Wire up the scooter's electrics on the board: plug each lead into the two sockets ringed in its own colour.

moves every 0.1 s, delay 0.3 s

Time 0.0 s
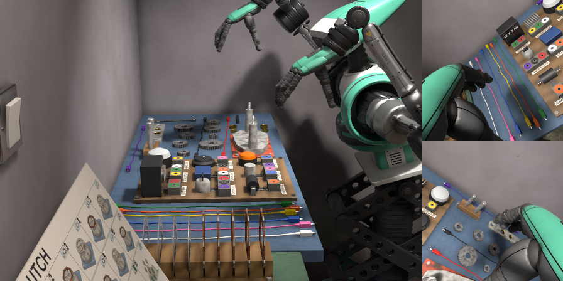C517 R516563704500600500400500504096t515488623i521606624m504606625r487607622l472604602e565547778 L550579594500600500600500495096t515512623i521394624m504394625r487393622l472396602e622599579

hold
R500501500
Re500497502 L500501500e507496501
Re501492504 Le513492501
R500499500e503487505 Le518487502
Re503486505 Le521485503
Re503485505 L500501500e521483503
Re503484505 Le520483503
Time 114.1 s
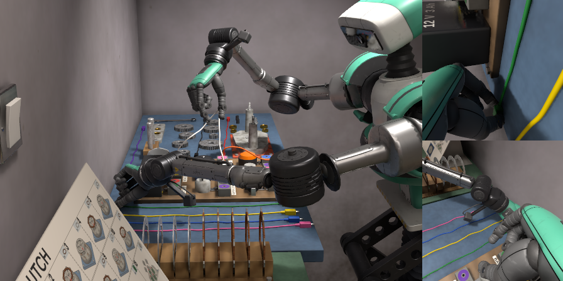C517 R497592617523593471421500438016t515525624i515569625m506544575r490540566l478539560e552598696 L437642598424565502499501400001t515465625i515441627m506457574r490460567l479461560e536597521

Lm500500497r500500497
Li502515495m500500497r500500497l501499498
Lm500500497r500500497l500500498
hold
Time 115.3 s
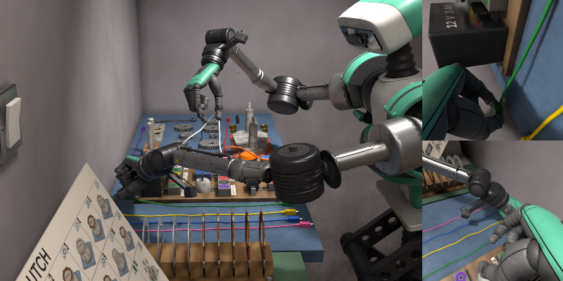C517 R495593617523593471421500438016t515525624i515569625m506544575r490540566l478539560e551598695 L438637598424565501499501400000t515464624i516443626m506456564r490460558l479459552e535595519

R495518499500504500500 L513445498500491500500r500500501
R496518499500504500500 L512445498500490500500
R496518499500504500500 L512445498500489500500e502469499
R497518499500503500500 L514445498500488500500e504468499
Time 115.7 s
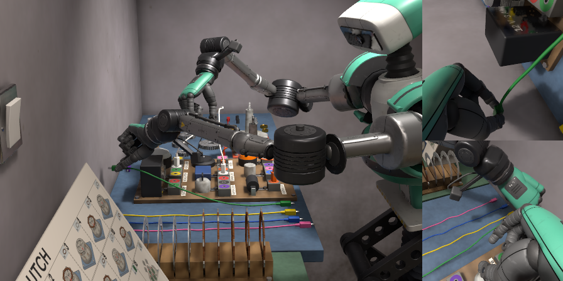C517 R491599615522593470420500440016t515525624i515569625m506544575r490540566l478539560e551600694 L442614597424565497504501400001t515465624i516442626m506456565r490458558l478459552e536584514

R498518500500503500500 L516446497500488500500e504469501
R499519500500503500500 L517446497500488500500
R498519500500503500500 L518447497500487499500
R498518499500502500500 L520448496499487499500
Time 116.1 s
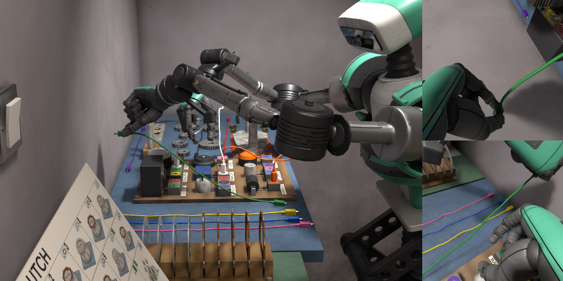C517 R490606615521593469417500444016t515525624i515569625m506544575r490540566l478539560e552603694 L447592595425564485520501402001t515465624i516442626m506455565r490459558l478459553e537572513

R499518500500502500500 L523449496499487500500
R500518500500502500500 L525452495499486500500e510469507
R500517500500502500500 L525455495500486500500t501492498i501508497
R500515500500502501500 L525461495500487500500t501493498i501507498r500499500
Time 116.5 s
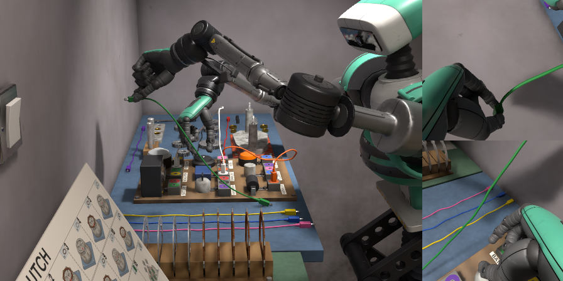C517 R489614615520593469415500447016t515525624i515569625m506544575r490540566l478539560e554606695 L455571593429565472537500407001t515465624i516442626m506455565r490459558l478459553e539561515

R500514500 L525467494500488500500
R499513500500501500500 L524472494500489500500
R500512499500501500500 L523476495500490500500
R500510499500501500500 L522481495500492499500
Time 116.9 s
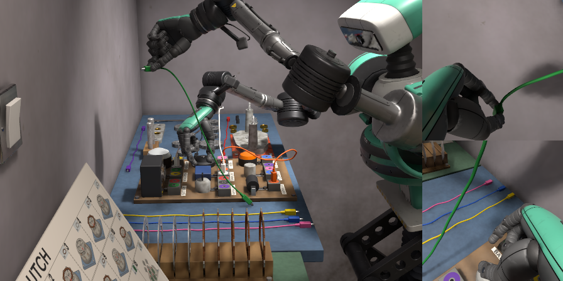C517 R489621615519593468414500449016t515525624i515569625m506544575r490540566l478539560e557609696 L465554590435565460553500415001t515465624i516442626m506455565r490458558l478459553e542550518

R500508500500501500500 L520485495
R500507500 L518488495
R500505500 L515492495e507493494
R500504500 L512495496
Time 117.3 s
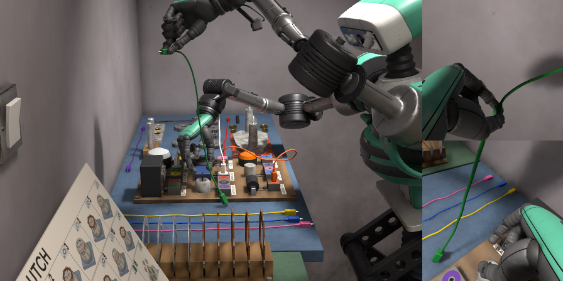C517 R488626615519593468413500450016t515525624i515569625m506544575r490540566l478539560e558611697 L474545588441565452563500423001t515465624i516442626m506455565r490458558l478459553e546544519

R500502500 L509497498
R500502500500501500500 L505499499
L502501499
L501503499
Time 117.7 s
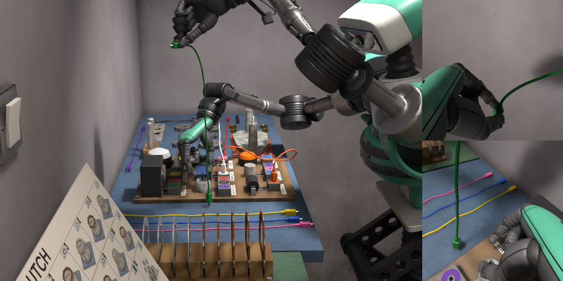C517 R488628615519593468413500450016t515525624i515569625m506544575r490540566l478539560e559612697 L480543586441565452563500423001t515465624i516442626m506455565r490458558l478459553e548541517

hold
hold
hold
R501497499503501503500 L500501500
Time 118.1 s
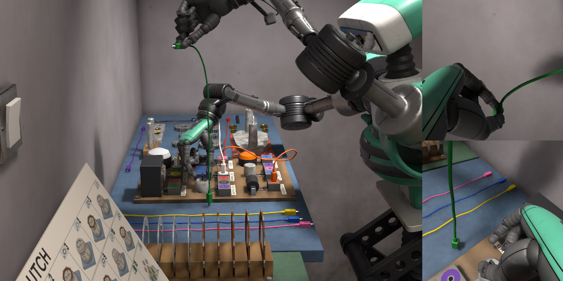C517 R488628615518593468413500451016t515525624i515569625m506544575r490540566l478539560e559612697 L481543586441565452563500423001t515465624i516442626m506455565r490458558l478459553e548541516

R501494497507502505500 L500502500
R502491494510504507500
R503491491511504508500
R505499487512504508500
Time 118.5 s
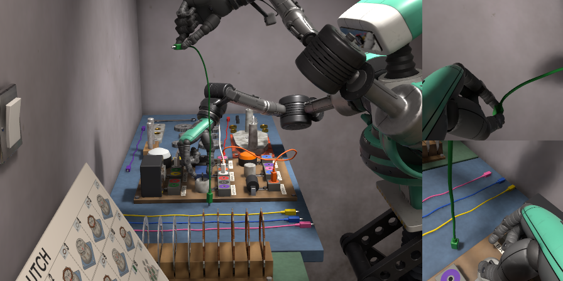C517 R488628615517593469413500452016t515525624i515569625m506544575r490540566l478539560e559612697 L481543586441565452563500423001t515465624i516442626m506455565r490458558l478459553e548541516

R506508483512504507500
R507516483508503505500e494502491
R506519486504502503500e498504495
R504514493
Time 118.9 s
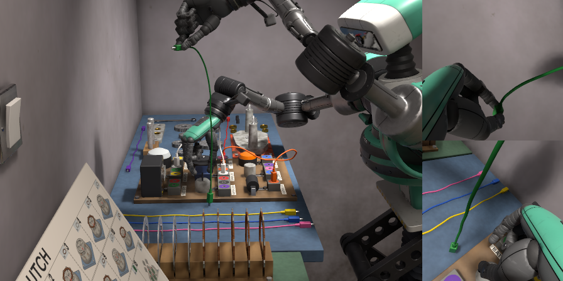C517 R489626611505599485410498457016t515525624i515569625m506544575r490540566l478539560e556609695 L481544586441565452563500423001t515465624i516442626m506455565r490458558l478459553e548541516

hold
hold
hold
R504507493498502501500
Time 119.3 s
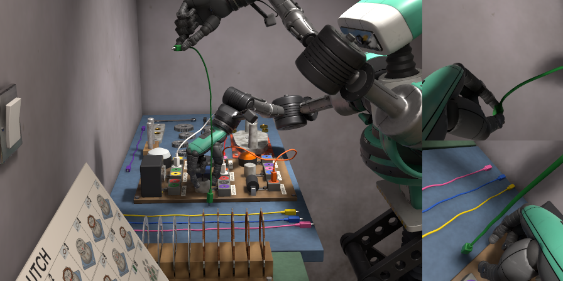C517 R491632607501600490409497459016t515525624i515569625m506544575r490540566l478539560e554611692 L481544586441565452563500423001t515465624i516442626m506455565r490458558l478459553e548541516

R507513487497504502500
R508514485
R506510488499502501500
R503505492
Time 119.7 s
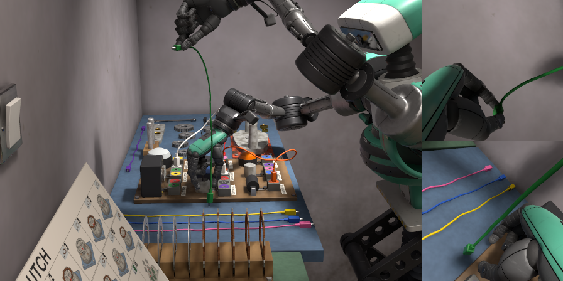C517 R492634605500599488408495460016t515525624i515569625m506544575r490540566l478539560e554611692 L481544586441565452563500423001t515465624i516442626m506455565r490458558l478459553e548541516

hold
hold
Rt500503500i500498500
Rt500505500i500496500
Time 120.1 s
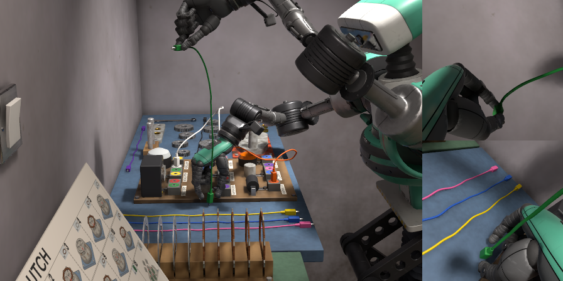C517 R494638601498599487407493463016t515525624i515569625m506544575r490540566l478539560e555615690 L481544586441565452563500423001t515465624i516442626m506455565r490458558l478459553e548541516

Rt500505500i500496500
Rt500505500i500496500
Rt500504500i500496500
Rt500504500i500496500
Rt500504500i500495500
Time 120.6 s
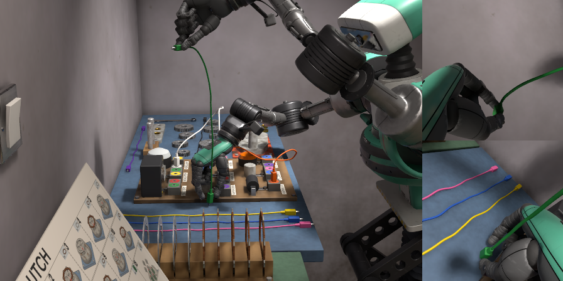C517 R493638601498599487407493463010t515529624i515566625m506544575r490540566l478539560e554615690 L481544586441565452563500423001t515465624i516442626m506455565r490458558l478459553e548541516

Rt500504500i501495500
Rt500505500i501495500
Rt500504499i500496499m500500499r500500499l501500499
Rt501509497i501492497m500500497r500500497l501500497
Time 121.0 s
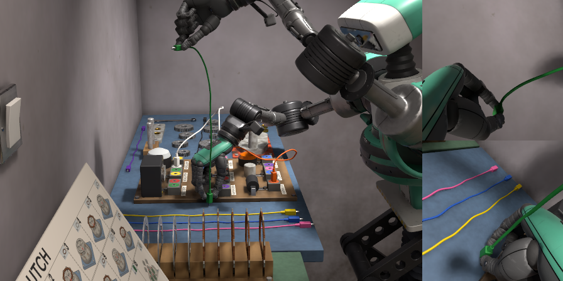C517 R493638601498599487407493463004t515534624i515561625m506544575r490540566l478539560e554615690 L481544586441565452563500423001t515465624i516442626m506455565r490458558l478459553e548541516

Rt501513495i502488495
Rm500500497r500500497l501500497
Rt501513496i502487496m500500497r500500497l501500497
Rm500500497r500500497
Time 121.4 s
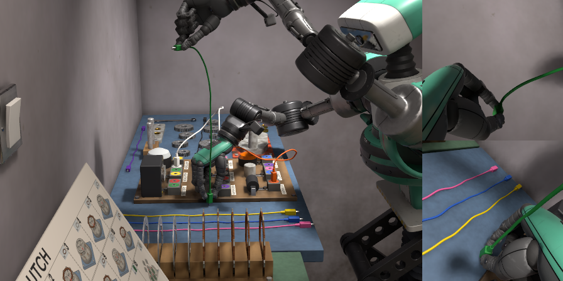C517 R493638601498599487407493463001t515535625i516559626m506544573r490540565l479539559e554615690 L481544586441565452563500423001t515465624i516442626m506455565r490458558l478459553e548541516

Rm500500497r500500497l500500498
Rm500500497r500500497l500500498
hold
R501493500m500500497r500501498l500501498
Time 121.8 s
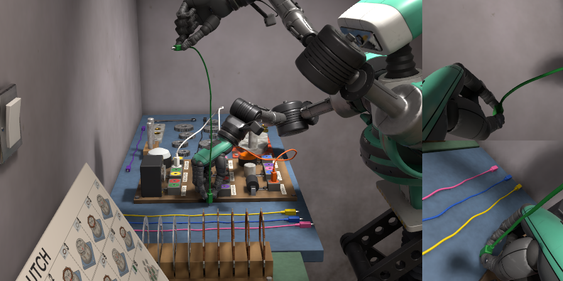C517 R493638601498599487407493463000t516536624i516558625m507544570r490540561l479539555e554615690 L481544586441565452563500423001t515465624i516442626m506455565r490458558l478459553e548541516

R501482500
R500469501m500500497r500501498
R499459502
R498451505m500501498r499501499l500501499
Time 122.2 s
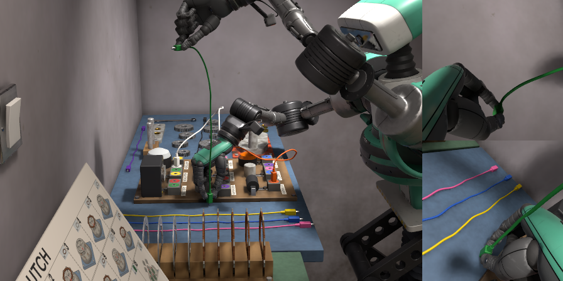C517 R494637601498599487407493463000t516536624i516558626m507544566r490540558l479539553e554614690 L481544586441565452563500423001t515465624i516442626m506455565r490458558l478459553e548541516

R496446507
R495444510
R494445513t501514495i502487495r500502499l500501500e488472497 L500500500500499500500
R494450515e491473499 L500500501502496497500
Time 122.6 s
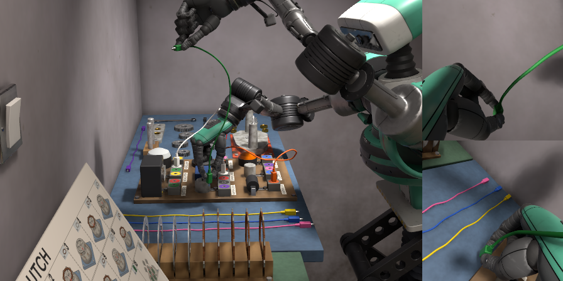C517 R493625602498599487407493463000t516536624i516558626m507544564r490541557l479540552e550609689 L481544586441565452563500423001t515465624i516442626m506455565r490458558l478459553e548541516

R494458514 L499500501506492493500
R493465514 L499500502510489490500
R492468515 L499502502511487490500
R491470518501500500500 L499504502511487490500
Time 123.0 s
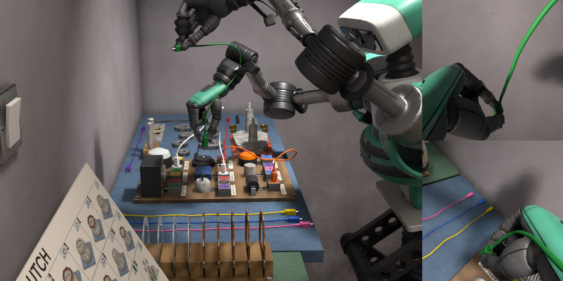C517 R491603606498599487407493463001t516536624i516558625m507545563r490543556l478542551e546599688 L481544586442565451564500423001t515465624i516442626m506455565r490458558l478459553e548541517

R491471519 L499505502512487491500
R489474522 L500507502512487491500
R488476524 L500509503512487492500
R486482527 L500510504513487492500
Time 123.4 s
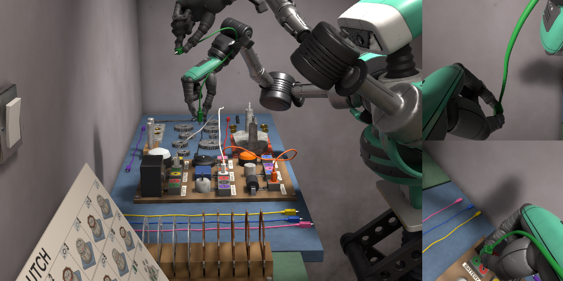C517 R488587613498599487407494463000t516537624i516558625m507545563r490543556l478542551e544592687 L481545587461580454577500436001t515465624i516442626m506455565r490458558l478459553e547541523

R485488529500501500500 L501511504513487493500
R485497530499503499500 L501513504514487494500
R485506530499505499500 L501515504514488494500e497506495
R486516527499506499500 L501517504514488494500
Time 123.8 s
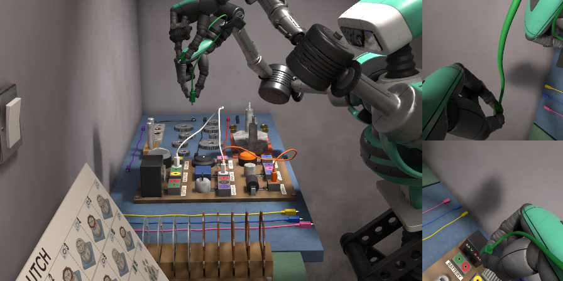C517 R483578623498599488407494463000t516537624i516558625m507545563r490543556l478542551e544587688 L481549588479591463587500451001t515465624i516442626m506455565r490458558l478459553e545542526

R488522524499506499500 L502518504514487495500
R491528520499505499500 L502519504514487496500
R492531517499505499500 L502520504515487497500
R493532513499504499500 L502522504515487497500
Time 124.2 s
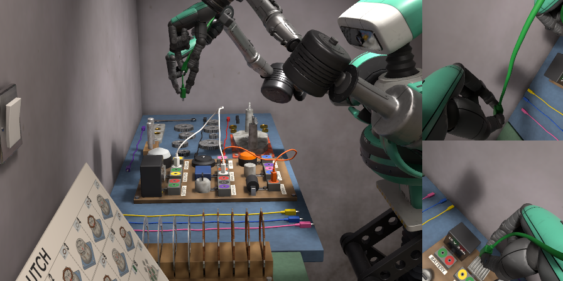C517 R477579634499599486405495468000t516537624i516558625m507545563r490543556l478542551e547588692 L482555590493597479594500467001t515465624i516442626m506455565r490458558l478459553e543545524

R495533510499504499500 L502523504515487498500
R496534508 L503524504515488498500
R497535507499503500500e513512510 L503526504515488499500
R497535506499503500500 L503527503515487500500e500515483
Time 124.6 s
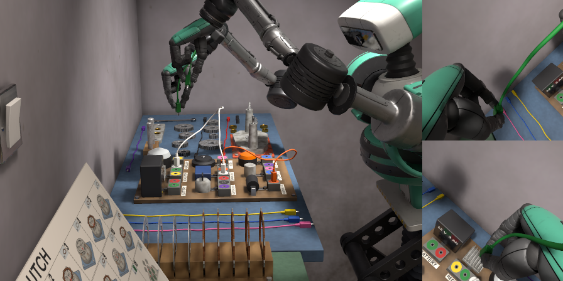C517 R474591641500599485403496475000t516537624i516558625m507545563r490543556l478542551e552594697 L483564593500600498599500485001t515465624i516442626m506455565r490458558l478459553e542550520

R498535505499503499500 L503529503515487501500
R499536503500503499500 L503529503515487501500
R499536502 L503531503515487501500
R499535501499502500500 L503532503515487502500
